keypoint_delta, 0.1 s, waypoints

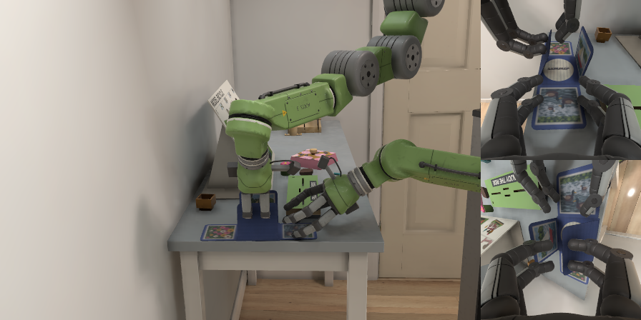R 18 389 1011, 4 84 54, -7 54 -84, 20, tips 18 -18 130, 18 18 130, -18 18 131, -18 -18 130. L 95 428 1015, -85 51 10, 11 0 99, 55, tips 18 36 147, 18 -36 147, -18 -37 147, -18 36 147. Base. Camera 457, -1 27 96, 100 5 0

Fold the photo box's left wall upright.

R499501509500504497500503496t500500501i500499500m500500500r500500501 L499504498502504501502504501t500500500i500500500m500496501r500501500 B500500500
